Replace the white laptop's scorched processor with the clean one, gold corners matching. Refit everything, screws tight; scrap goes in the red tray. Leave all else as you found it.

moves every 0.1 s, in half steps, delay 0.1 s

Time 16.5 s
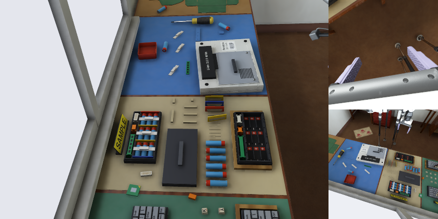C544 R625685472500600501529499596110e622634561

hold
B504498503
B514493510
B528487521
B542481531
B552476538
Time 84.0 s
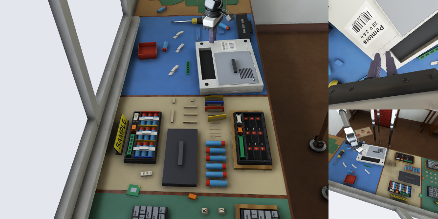C544 R543714576500600500445500416013e613618617

R557498391500544500500
R557498391500544500500
R557500391498544499500e474488472
R558500394498544499500e473516482
R556500392497544500500e470520479
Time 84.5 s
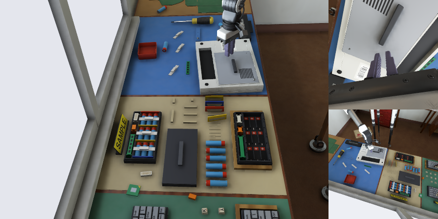C544 R558714549500600500418500442013e608613610

R557500391499544502500
R557500391500544500500
R558500394498544499500
R553500403498540499500
R545502417498532499500
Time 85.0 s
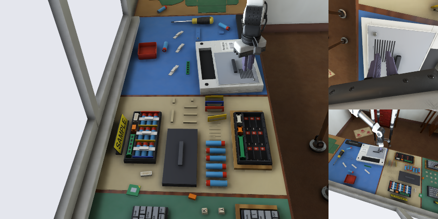C544 R572714523500600500403500476013e597613598

R529512448500520500500
R514520475500510500500
hold
hold
R499500502
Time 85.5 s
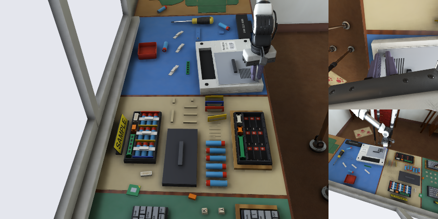C544 R576716516500600500401500485013e593615592

hold
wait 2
R497502503
R495504506
R495504506
hold
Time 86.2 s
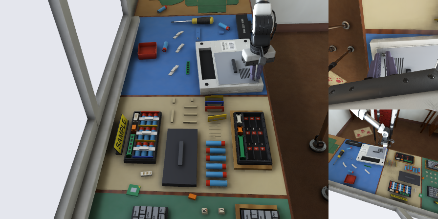C544 R575717517500600500401500485013e593615593

hold
hold
R500506500500508500500
R500510500500514500500
R500514500500512500500
R500512500
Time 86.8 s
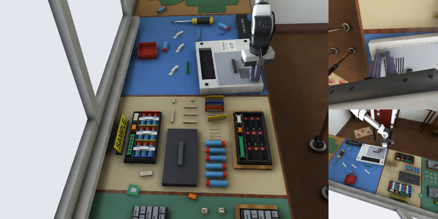C544 R575719517500600500400500491013e593616592

R500508500
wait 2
R500502500500500500487
R500498500500492500500
R500498500500450500500
R500498500500404500500
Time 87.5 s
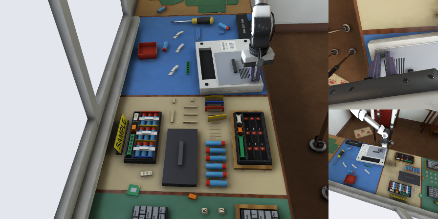C544 R575719517500600500401500487013e593617593

R500500500500376500500
R500500500500370500500
R500500500502368501500
R500500500502368501500
R500500500500368500500
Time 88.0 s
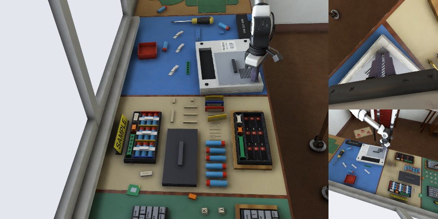C544 R575719517500600500462500407008e593618593

R500500500500370500500
R500500500500370500500
R500500500500368500500
R500500500502368501500
R500500500502368501500
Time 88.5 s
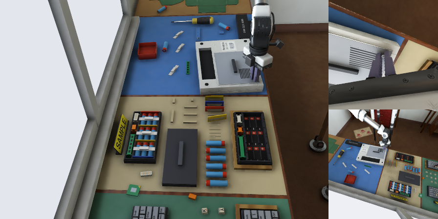C544 R575719517500600500567500426008e593618594

R500500500502368501500
R500500500500368500500
R500500500500370500500
R500500500500370500500
R500500500502368501500
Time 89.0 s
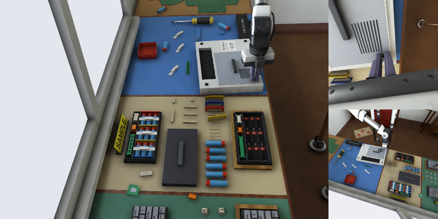C544 R575719517500600500596500528008e593619594

R500500500502368501500
R500500500502368501500
R500500500500370500500
R500500500500368500500
R500500500502368501500
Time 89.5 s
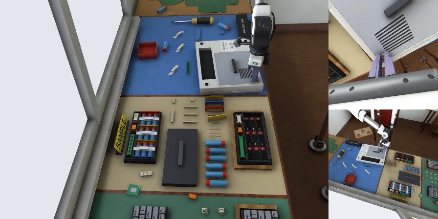C544 R575719517500600500516500599008e593619594

R500500500502368501500
R500500500502370501500
R500500500503370500500
R500500500502376501500
R500500500502418501500
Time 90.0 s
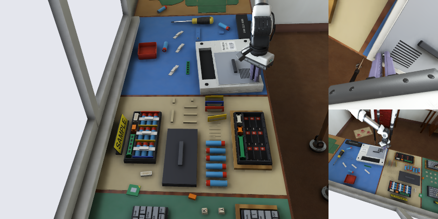C544 R575719517500600500418500557008e593620594

R500500500500464500500
hold
hold
hold
R500500500500502500510
R500500500500502500505
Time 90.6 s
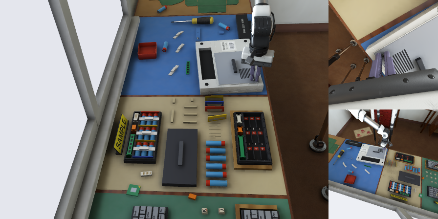C544 R575719517500600500406500534008e593620594

hold
hold
hold
hold
R500500500500526500500
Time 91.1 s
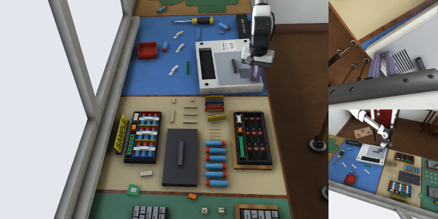C544 R575719517500600500406500535013e593620594

R500500500500574500500
R500500500500614500500
R500500500498628499500
R500500500498630499500
R500500500500632500500
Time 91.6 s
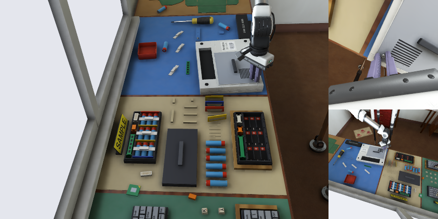C544 R575719517500600500455500590013e593620594

R500500500500632500500
R500500500500632500500
R500500500497632500500
R500500500498630499500
R500500500498630499500
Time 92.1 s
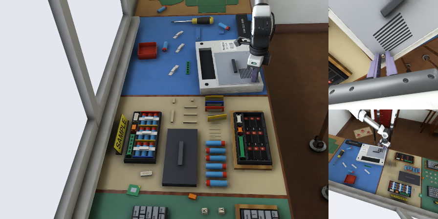C544 R575719517500600500562500578013e593619594

R500500500500632500500
R500500500500632500500
R500500500500632500500
R500500500500632500500
R500500500500630500500
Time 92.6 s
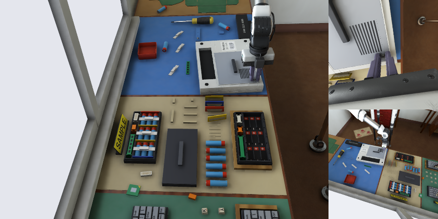C544 R575719517500600500597500478013e593619594

R500500500500630500500
R500500500497632500500
R500500500497632500500
R500498500500632500500
R500498500500630500500e498490490
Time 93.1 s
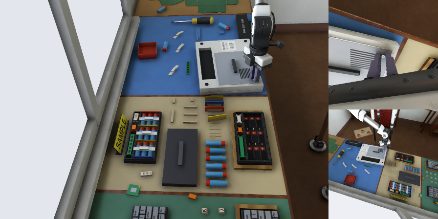C544 R575719517500600499522500402013e593619594

R500500500500630500500
R500500500498632499500
R500500500498632499500
R500500500498632499500
R500502500500630500500
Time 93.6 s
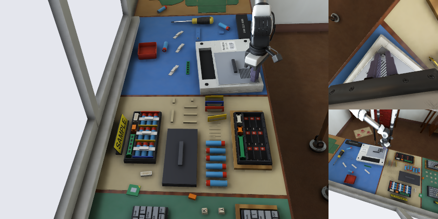C544 R575718517500600500422500438013e593617593

R500500500500604500500
R500500500500556500500
R502500501500518500500
hold
hold
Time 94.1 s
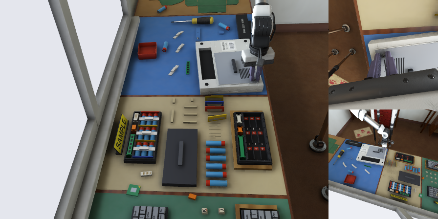C544 R575718517500600500400500492013e593617593

R500500500500500500487
hold
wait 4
R500500500
hold
R500500500500492500500
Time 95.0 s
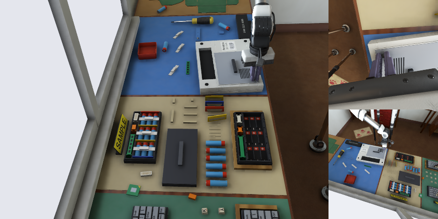C544 R575718517500600500400500492007e593617593

R500500500500450500500
R500500500500402500500
R500500500500376500500
R500500500500370500500
R500500500502368501500
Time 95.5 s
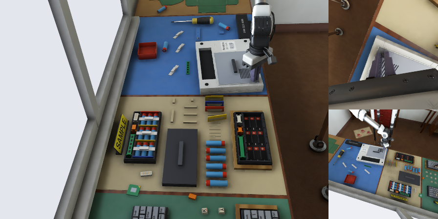C544 R575718517500600500433500425007e593617593

R500500500502368501500
R500500500502368501500
R500500500500370500500
R500500500500370500500
R500500500500368500500
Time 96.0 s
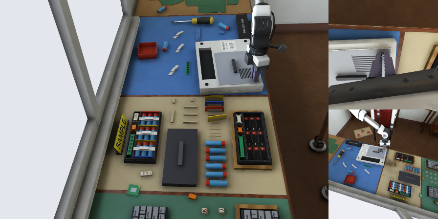C544 R575718517500600500538500408007e593618594

R500500500502368501500
R500500500502368501500
R500500500500368500500
R500500500500368500500
R500500500500370500500
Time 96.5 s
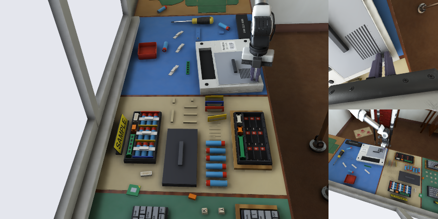C544 R575718517500600500600500496007e593619594

R500500500502370501500
R500500500502368501500
R500500500502368501500
R500500500500368500500
R500500500500368500500
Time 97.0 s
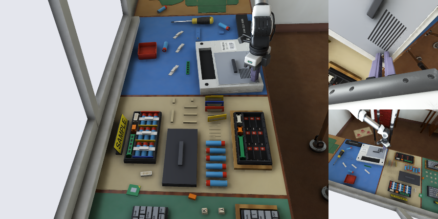C544 R575718517500600500547500588007e593619594

R500500500500368500500
R500500500502370501500
R499500502502370501500
R499500502502368501500
R500500500500368500500
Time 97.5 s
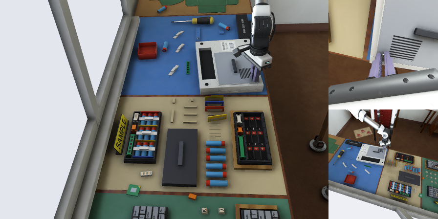C544 R575718517500600500441500581007e593620594

R500500500500376500500
R500500500502420501500
R500500500502466501500
hold
hold
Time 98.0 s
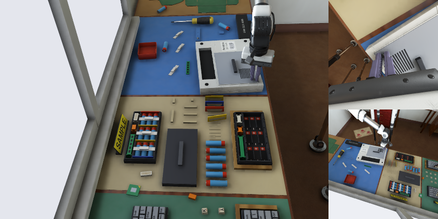C544 R575718517500600500406500534007e593620594

R500500500500500500510
R500500500500500500506
hold
hold
R500500500500508500500
R500500500500550500500
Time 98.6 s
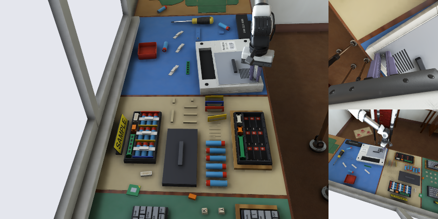C544 R575718517500600500407500536013e593620594

R500500500500596500500
R500500500498624499500
R500500500498630499500
R500500500500632500500
R500500500500632500500
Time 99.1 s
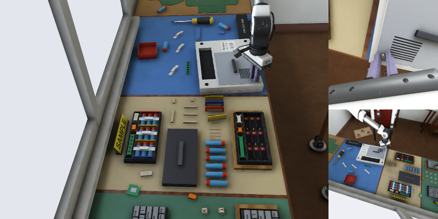C544 R575718517500600500477500597013e593620594

R500500500499632502500
R500500500497632500500
R500500500498630499500
R500500500498630499500
R500500500500632500500
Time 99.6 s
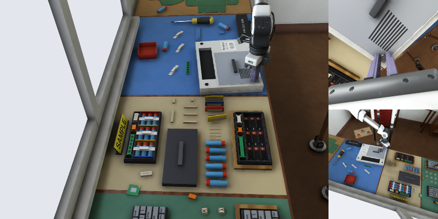C544 R575718517500600500578500563013e593619594

R500500500500632500500
R500500500500632500500
R500500500498632499500
R500500500498630499500
R500500500498630499500
